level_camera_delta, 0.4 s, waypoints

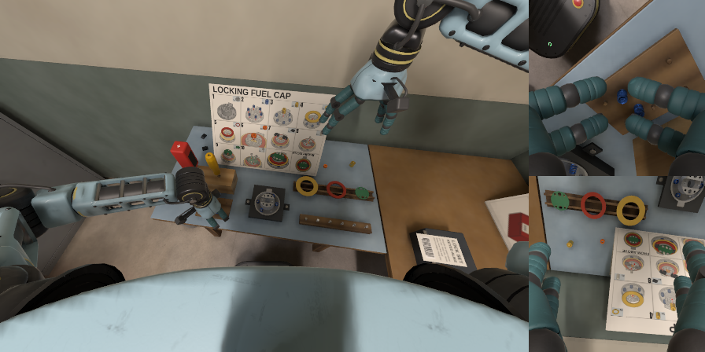R 204 297 309, 0 100 0, -100 0 0, 112, tips 19 -66 131, 19 66 131, -19 66 131, -19 -66 131. L -173 604 197, 0 100 0, -68 0 74, 15, tips 19 16 109, 19 -15 109, -19 -15 109, -19 15 109. Base. Head 0 60. Camera 634, 0 87 50, 100 0 0

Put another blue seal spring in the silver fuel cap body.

R500500500t500500500r500500500 L492521500500502501501t500500500i500500500m500500500r500501500 B500500500
